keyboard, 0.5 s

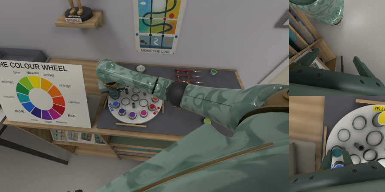R -154 563 403, -5 99 16, 97 1 25, 31. L -327 722 -56, -3 99 10, -77 4 -63, 110. Base. Head -30 55. Camera 1427, 0 82 57, 100 0 0

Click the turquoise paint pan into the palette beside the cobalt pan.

R> z16
